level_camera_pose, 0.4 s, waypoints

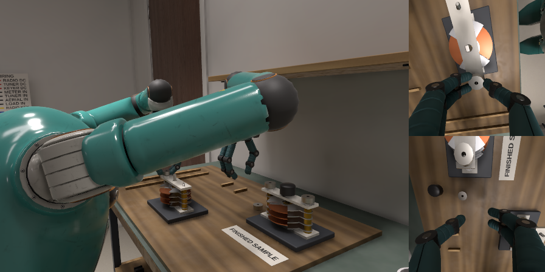R 90 219 791, 0 100 0, -84 0 -54, 40, tips 0 -29 145, 12 28 147, -12 27 146. L -124 228 867, 2 100 1, -97 2 -24, 18, tips 0 19 145, 12 -17 146, -12 -16 146. Base. Camera 346, -1 15 99, 100 4 0
R522555448500600500416500446040t500500500i500500500m500500500 L469557467502600501403502476018t500500500i500500500m500500500 B500500500

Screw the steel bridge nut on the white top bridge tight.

R523555448500600501416500446040 L469557467502600499426502567003t500491497i500506498m500505498
